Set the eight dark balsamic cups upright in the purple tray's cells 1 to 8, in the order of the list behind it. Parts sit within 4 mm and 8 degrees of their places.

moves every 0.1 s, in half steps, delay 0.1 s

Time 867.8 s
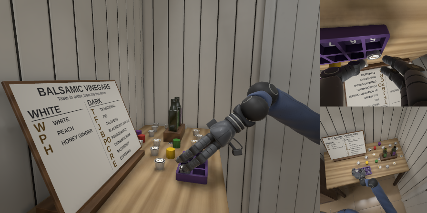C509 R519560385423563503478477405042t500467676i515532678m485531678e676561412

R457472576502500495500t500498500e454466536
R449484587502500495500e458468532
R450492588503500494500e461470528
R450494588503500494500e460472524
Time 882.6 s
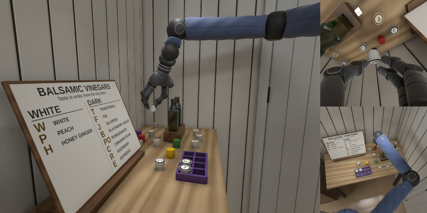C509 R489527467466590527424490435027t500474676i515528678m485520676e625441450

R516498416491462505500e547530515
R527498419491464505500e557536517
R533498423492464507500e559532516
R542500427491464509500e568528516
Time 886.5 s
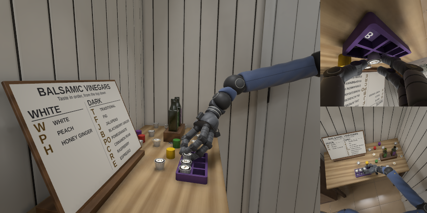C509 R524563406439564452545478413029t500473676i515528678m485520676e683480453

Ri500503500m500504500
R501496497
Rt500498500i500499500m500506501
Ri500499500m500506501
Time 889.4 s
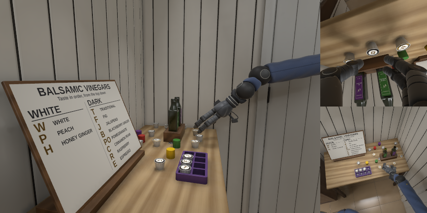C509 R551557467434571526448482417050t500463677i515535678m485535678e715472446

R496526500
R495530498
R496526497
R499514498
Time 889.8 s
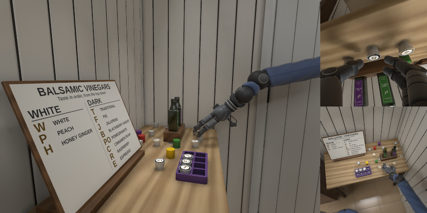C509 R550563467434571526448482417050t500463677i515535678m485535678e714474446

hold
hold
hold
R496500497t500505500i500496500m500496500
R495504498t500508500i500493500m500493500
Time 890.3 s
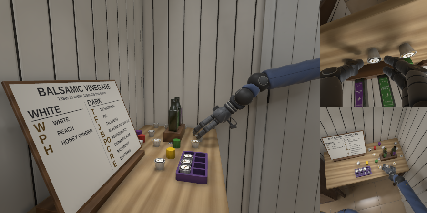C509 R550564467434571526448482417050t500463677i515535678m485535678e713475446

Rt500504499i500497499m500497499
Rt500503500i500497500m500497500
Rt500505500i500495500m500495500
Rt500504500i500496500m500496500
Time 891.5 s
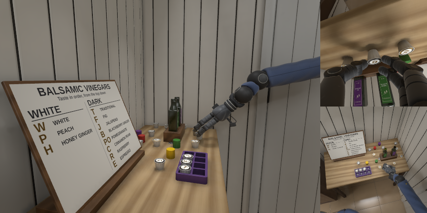C509 R549560467434571525449482416029t500474676i515528678m485523677e713474446

R479456448498464501500e499482503
R473472437498462501500m500499500e489488506
R469486430498462501500e477498508
R467494431498464501500
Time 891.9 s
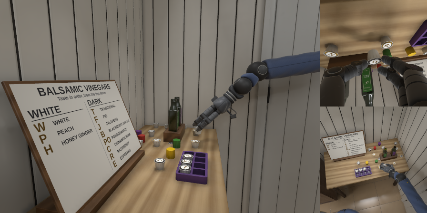C509 R545551456429570508471481406028t500475676i515528678m485521676e713471447

R469496430496464502500
R469496430496462502500
R469498430499462503500
R469498430499464503500e457502512
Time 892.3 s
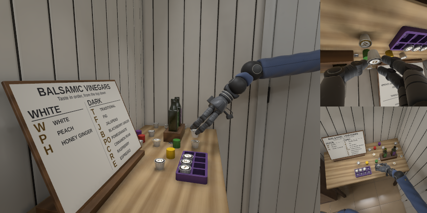C509 R538551441429569487498479402027t500475676i515528678m485521676e706472449

R469500430498464501500
R470502432498464501500
R473508437498466501500
R477508444498470501500
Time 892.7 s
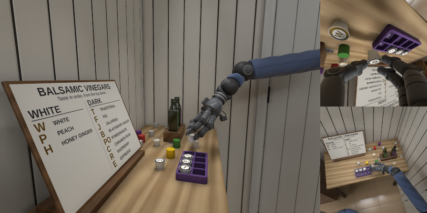C509 R531552426435568468525479405027t500475676i515528678m485521676e695472452

R482508458498478501500
R488508474498486501500
R495504487
R499498494500498500500
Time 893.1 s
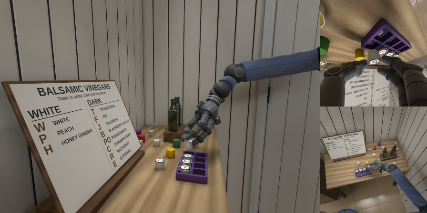C509 R527554417441567456541478411027t500475676i515528678m485521676e686474454

R501496497
hold
R499500498t500506499i500490497
R499516498
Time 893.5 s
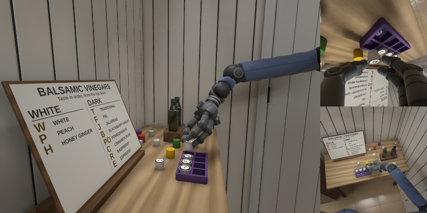C509 R527554417441567455542478412027t500475676i515528678m485521676e686474454

R499534498e497510499
R499538498
R500530496t500505498i500491497
R500516496i500492498
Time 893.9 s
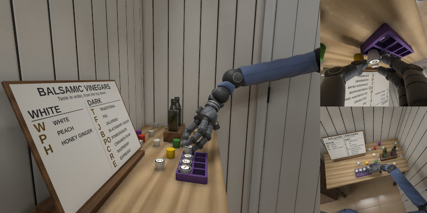C509 R527560417441567455542478412027t500475676i515528678m485521676e684476454

Rt500505499m500501501
Ri500491498
Rm500499500
Rt500504499i500493499m500499500
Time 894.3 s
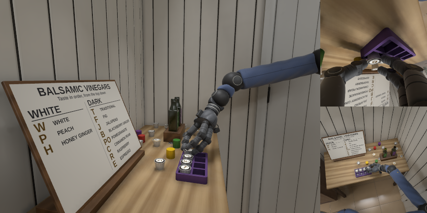C509 R527563417441567455542478412028t500474677i515528678m485522677e684477454

Rt500501499i500498499
R501494497t500499500i500501500m500501500
Rt500498500i500502500m500503500
R500494496t500497500i500503500m500505500
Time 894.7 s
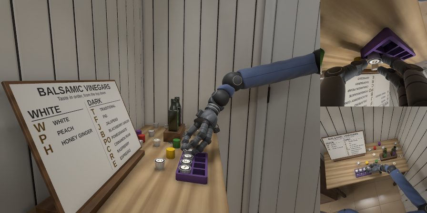C509 R527563417441567455542478412029t500473677i515529678m485521677e684477454

R498494496t500497500i500503500
Rt500497500m500505500
Ri500499500m500504501
R501498497t500498500m500504501
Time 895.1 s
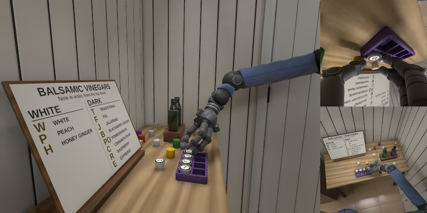C509 R527562417441567455542478412037t500470677i515532678m485526677e684477454

R501494497t500496500i500501500m500506501
R501472497502504499500t500494500i500504500m500507501
R501448497501512497500m500506500
R502432495500522496500
R502426495499530494500
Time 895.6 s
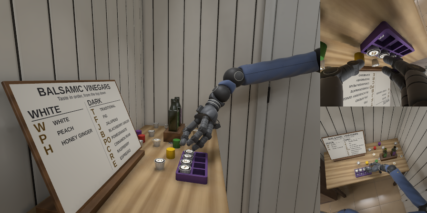C509 R527556417440568458538478410047t500464677i515534679m485534678e686475454

R496422500500536496500e524472498
R489424506500536496500e512468501
R478432514499536494500e493470504
R468440524499536494500
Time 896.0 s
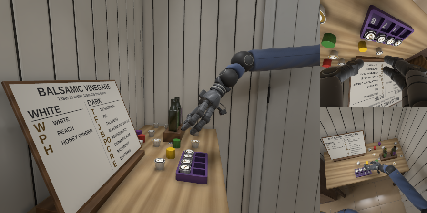C509 R526541418434570474513476404049t500463677i515535679m485535678e690469453

R457456534499536494500
R449470541499536494500
R444484544501536493500
R444492544502536495500e433484507
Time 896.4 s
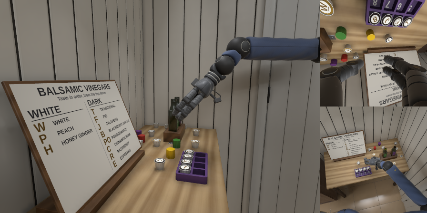C509 R517531426432573491486475404049t500463677i515535679m485535678e681464455

R445498546502536495500e428486502
R445496546501538493500
R442496545501538493500
R442502545502536495500
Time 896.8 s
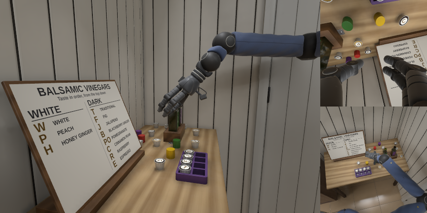C509 R505530437436576509459475412049t500463677i515535679m485535678e665461456

R443498547502536495500e413486495
R445498546501538493500
R445496546501538493500
R447496549501538493500
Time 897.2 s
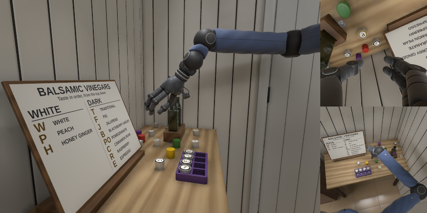C509 R493531449444579525436477427049t500463677i515535679m485535678e646458455

R453498555501538493500
R460498560503536494500e413488479
R472498565503536494500e420484478
R484498568501538493500
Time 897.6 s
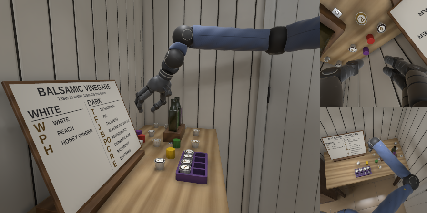C509 R483530461456581538417480447049t500463677i515535679m485535678e627455451

R499500569501538493500
R507496571501536493500e447474478
R516500571501534493500e449454477
R522496574502532495500e459450479
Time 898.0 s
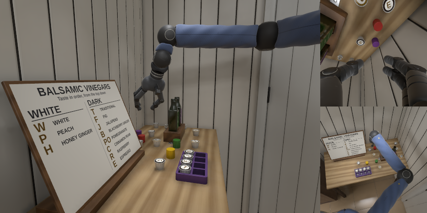C509 R482531477472583547405484472049t500463677i515535679m485535678e614451447

R530498584501520497500e485474492
R531496595501506497500e511496503
R534500600e523508508
R532502597
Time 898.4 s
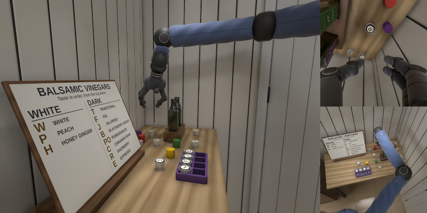C509 R488530496481584551402486487049t500463677i515535679m485535678e611443445

R528512594
R524528587
R517552573
R509572559
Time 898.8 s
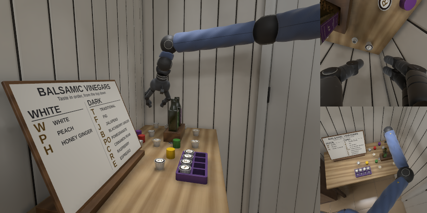C509 R494534517482584550402487486049t500463677i515535679m485535678e614446447

R502582538
R498578522
R496560509
R497540504
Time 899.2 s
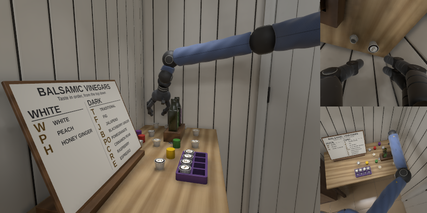C509 R495551528482584551402487486049t500463677i515535679m485535678e611457446

R500516500
hold
hold
hold
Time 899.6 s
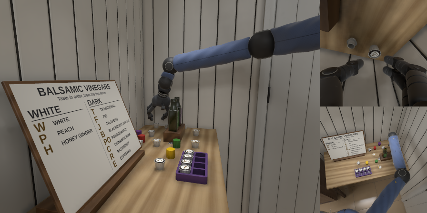C509 R495557529482584551402487486049t500463677i515535679m485535678e611461446

hold
hold
R497512499
R496526502
R495530503
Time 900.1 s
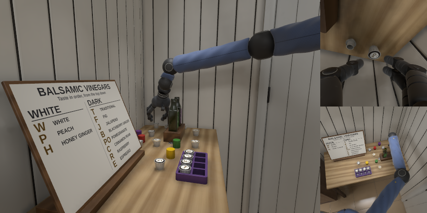C509 R495559529481584551402487486049t500463677i515535679m485535678e610461446

R496522502
R499510498
R501500497
hold
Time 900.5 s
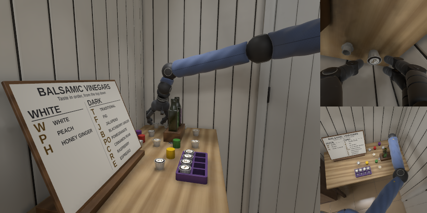C509 R494564530481584551402487486049t500463677i515535679m485535678e608465445

hold
R499500498t500505500i500495500m500496500
R500504500t500511500i500494500m500489500
Rt500507500
Rt500506500i500494500m500495500
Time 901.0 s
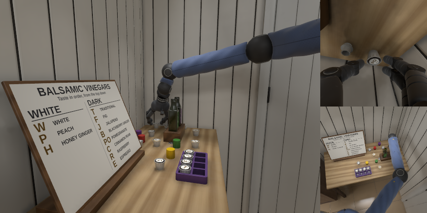C509 R494565531481584551402487486042t500467677i515532679m485532678e608466445

Rt500503500i500494500m500497500
Rt500504499i500497499
Rt500506498i500496498m500496499
Rt500509497i500495497m500495498
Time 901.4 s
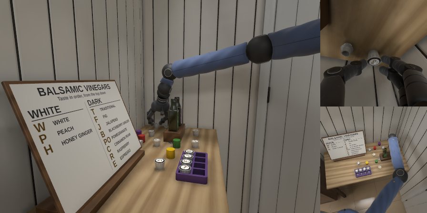C509 R494565531481584551402487486032t500472677i515528679m485525678e608466445

Rt500507498i500494498
R501492497t500507498i500492498m500497499
R501470497
R500444496501498502500
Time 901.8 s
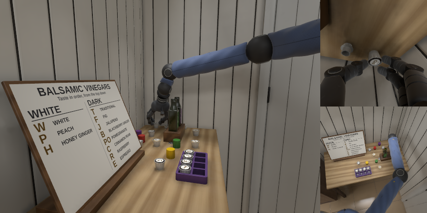C509 R494565531481584551402487486027t500475676i515529678m485521676e608465445

R501418493501492502500i500491498
R499402485500486500500e518450508
R493402463498484501500e523446508
R488418436498484501500
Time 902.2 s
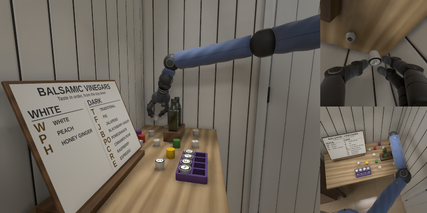C509 R494549529478583550403486480026t500475676i515529678m485520676e613457447

R486450415500482500500
R482472403500482500500
R480490395498484501500
R480496392498484501500e511500503
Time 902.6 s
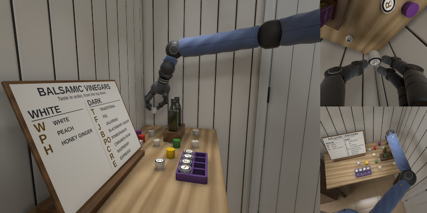C509 R490537513471583547406485468026t500475676i515529678m485520676e621449449

R480498392500482500500e505498502
R479498391498482501500
R481500390498484501500
R480500392498484501500e495502498
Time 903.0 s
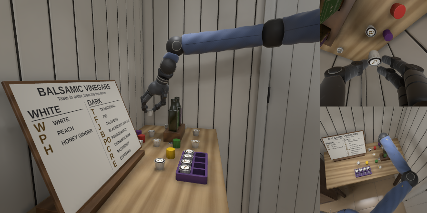C509 R486537490464583543411485456026t500475676i515529678m485520676e624448450

R480498392498482501500
R481498394500482500500
R488498393500482500500
R496498391498482501500e493502499
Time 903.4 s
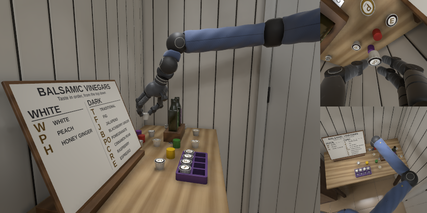C509 R481537467459583538418484445026t500475676i515529678m485520676e623448450

R513498393497484499500e510498501
R529498398498484501500e522502506
R545496403498482501500e538504511
R558496410500482500500e541504512
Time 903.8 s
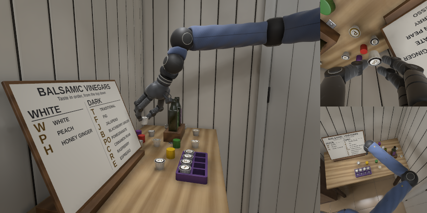C509 R483537444454582533425484436026t500475676i515529678m485520676e624447450

R565498415500482500500e548504513
R567500418497484499500e552506513
R570498419497484499500e550506512
R570498419500482500500e551506511
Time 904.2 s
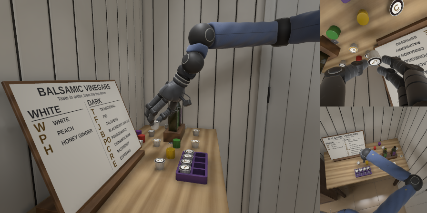C509 R496537425449582526434483426026t500475676i515529678m485520676e634447453

R569498417500482500500e546506509
R569498417497484499500e548508508
R569498417497482499500e545508508
R569504417500482500500e540508506
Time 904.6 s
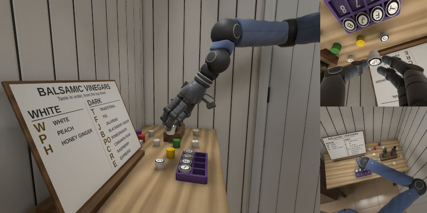C509 R511537407446582520444483419026t500475676i515529678m485520676e642447454

R563518418500482500500
R556538422500484500500
R541554437498484501500
R528564451497486499500e524562503
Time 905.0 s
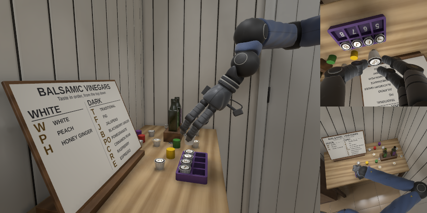C509 R525541390443581513455483412026t500475676i515529678m485520676e647451455

R514556467499490498500e515550503
R506538478500492500500e516538500
R502518487e517524502
Rt500505499e515514503
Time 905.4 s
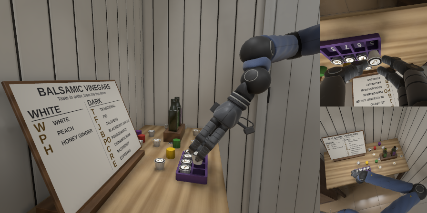C509 R529553382442581508463482409026t500475676i515529678m485520676e649461456

hold
hold
R499518498
R501536497i500492498
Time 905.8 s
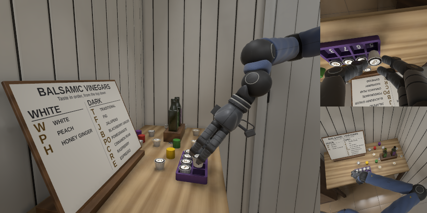C509 R529554382442581507463482409027t500475676i515529678m485520676e649462456

R502540499t500504499i500493499m500501501e516532500
R502532499
R502518495
Ri500494498
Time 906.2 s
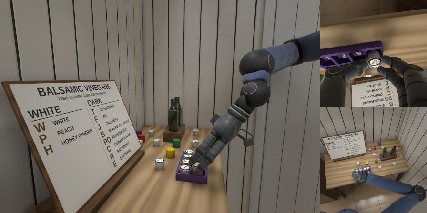C509 R529562382442581507463482409027t500475676i515529678m485521677e650468455

R499496498t500503499m500501500
Rt500502499i500495498
Ri500495499
Rt500503499i500494499
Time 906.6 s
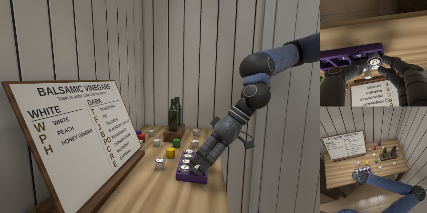C509 R529563382442581507463482409028t500474677i515529678m485521677e651469455

Rt500502500i500497500
R500496496t500501500i500501500
R500494496t500499500i500502500m500501500
R499492498t500497500i500503500m500503500
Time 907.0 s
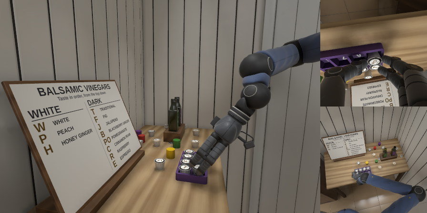C509 R529563382442581507463482409029t500474677i515529678m485522677e651469455

Rt500496500i500503500m500504500
R501496497
Rt500497500i500500499m500505501
Ri500498500
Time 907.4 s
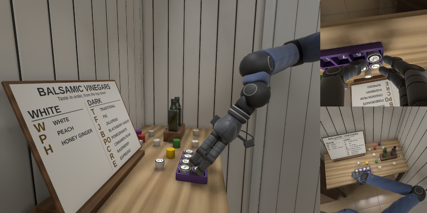C509 R529562382442581507463482409036t500470677i515532678m485525677e651468455

Rm500504501
R497486499500498500500t500494500i500504500m500508500
R490466503501496502500
R471458513502492504500
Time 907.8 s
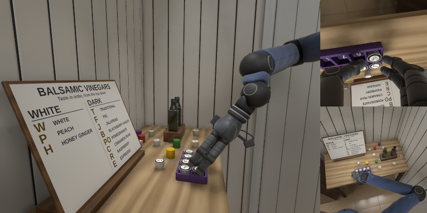C509 R529561382442581507464482409040t500468677i515531678m485530678e651468455

R444466530503486505500
R424480544502480508500e523508501
R418494546503478510500e519518501
R422500545503480510500e509522500
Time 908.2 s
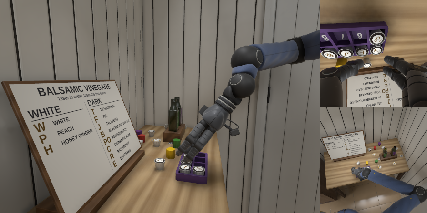C509 R518555388439579502474482405050t500463677i515536678m485535678e653466456

R431506540503482510500e504524498
R445508529502486508500e502520499
R463508520501490506500e501520497
R480504509e504516500
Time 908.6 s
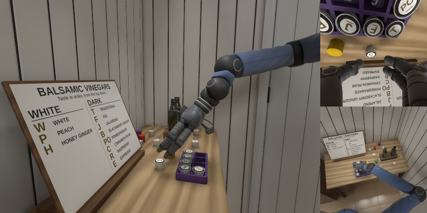C509 R503556397435576495488483402050t500463677i515536678m485535678e652469455

R494502501e504508500
R499498498501500502500
hold
hold
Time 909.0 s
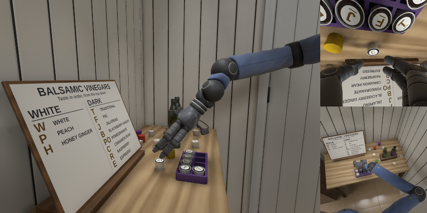C509 R500557399433574494490483402050t500463677i515536678m485535678e652470455

hold
R498514496
R496530497
R496532497
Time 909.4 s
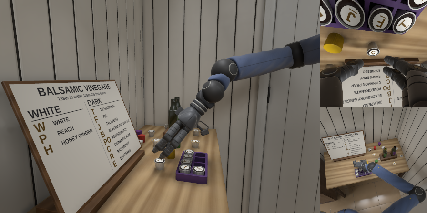C509 R500558399433574494490483402050t500463677i515536678m485535678e652471455

R498526496
R500514496
hold
hold
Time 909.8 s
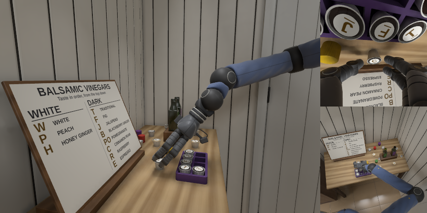C509 R500564399433574494490483402050t500463677i515536678m485535678e651476455

hold
R499502498t500505500i500496500m500496500
R499504498t500511500i500489500m500489500
R499502498t500504499i500498500m500498500
Rt500503500i500498500m500498500
